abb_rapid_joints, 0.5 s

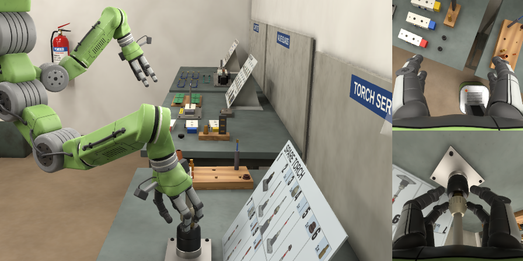R joints 50 12 25 79 144 142 -31, 450 -516 888, 30 12 -95, -39 92 -1, 47, tips 18 -31 147, 18 31 147, -18 24 146, -18 -24 147. L joints 13 -21 93 65 61 -142 136, 535 273 1096, 46 0 -89, 0 -100 0, 126, tips 18 74 147, 18 -74 147, -18 -74 147, -18 74 147. Torso joints 711. Base. Camera 177 -1447 1363, 30 92 -26, 95 -31 1
T_ROB_R: MoveAbsJ [49.8,12.1,25.5,79.4,143.8,141.6,-30.7], vmax, fine, tool0;
T_ROB_R: g_MoveTo 46.9;
T_ROB_R: Set_thumb [18.4,-31.4,146.5];
T_ROB_R: Set_index [18.4,31.5,147.0];
T_ROB_R: Set_middle [-18.4,23.7,146.2];
T_ROB_R: Set_ring [-18.4,-24.0,146.6];
T_ROB_L: MoveAbsJ [12.7,-21.1,92.9,65.0,61.4,-141.7,135.7], vmax, fine, tool0;
T_ROB_L: g_MoveTo 126.1;
T_ROB_L: Set_thumb [18.4,74.0,146.6];
T_ROB_L: Set_index [18.4,-74.0,146.6];
T_ROB_L: Set_middle [-18.4,-74.1,146.6];
T_ROB_L: Set_ring [-18.4,74.0,146.6];
Set_torso [711.0];
Set_base [0.0,0.0,0.0];

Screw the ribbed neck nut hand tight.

T_ROB_R: MoveAbsJ [41.9,4.9,21.5,95.9,137.5,131.0,28.6], vmax, fine, tool0;
T_ROB_R: g_MoveTo 46.4;
T_ROB_R: Set_thumb [18.4,-31.2,146.5];
T_ROB_R: Set_index [18.4,31.1,146.9];
T_ROB_R: Set_middle [-18.4,8.8,141.6];
T_ROB_R: Set_ring [-18.4,-7.8,141.4];
T_ROB_L: MoveAbsJ [12.8,-21.1,92.8,65.0,61.4,-141.7,135.7], vmax, fine, tool0;
T_ROB_L: Set_index [18.4,-74.1,146.5];
T_ROB_L: Set_ring [-18.4,74.1,146.5];
Set_base [-0.1,0.1,0.0];
